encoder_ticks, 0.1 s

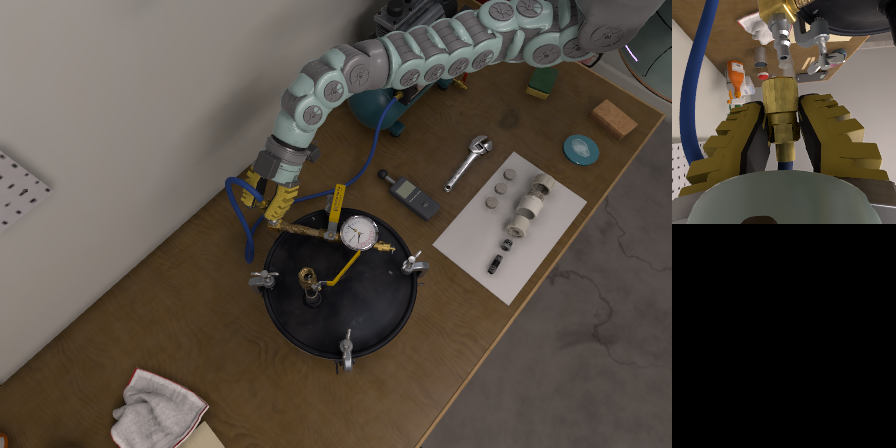R joints 16 30 -17 4 26 -21 -36, 827 208 430, 47 57 -67, -77 64 0, 21. Torso joints 841. Camera 736 533 1112, -4 -38 -92, -99 11 0
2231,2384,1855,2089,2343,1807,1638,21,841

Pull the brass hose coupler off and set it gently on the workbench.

2236,2383,1853,2091,2340,1806,1638,6,841
